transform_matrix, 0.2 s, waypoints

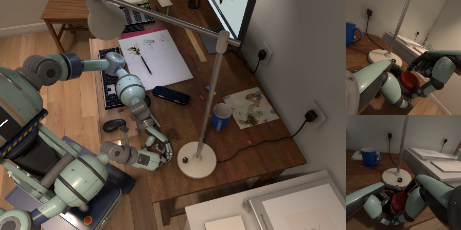R 552 219 804, -7 37 -93, 98 20 1, 37, tips 16 11 124, 14 82 125, 6 45 63, -10 43 56. L 549 226 774, 31 -79 -53, -93 -36 0, 56, tips 15 -11 124, 24 -82 125, 6 -82 125, -10 -43 56. Camera 801 -79 1691, -28 48 -83, 86 51 1
right matrix: -0.191 0.979 -0.069 0.552 0.907 0.203 0.368 0.219 0.375 0.008 -0.927 0.804; gripper: 0.037; thumb: 0.016 0.011 0.124; index: 0.014 0.082 0.125; middle: 0.006 0.045 0.063; ring: -0.010 0.043 0.056
left matrix: 0.191 -0.932 0.307 0.549 -0.496 -0.362 -0.789 0.226 0.847 -0.001 -0.531 0.774; gripper: 0.056; thumb: 0.015 -0.011 0.124; index: 0.024 -0.082 0.125; middle: 0.006 -0.082 0.125; ring: -0.010 -0.043 0.056

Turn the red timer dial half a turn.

right matrix: 0.045 0.999 0.029 0.551 0.880 -0.053 0.472 0.219 0.473 0.004 -0.881 0.804; gripper: 0.022; thumb: 0.019 0.034 0.121; index: 0.017 0.060 0.123
left matrix: 0.189 -0.931 0.312 0.549 -0.497 -0.365 -0.787 0.226 0.847 -0.006 -0.532 0.774; gripper: 0.041; thumb: 0.014 -0.034 0.120; index: 0.023 -0.071 0.124; middle: 0.007 -0.069 0.122
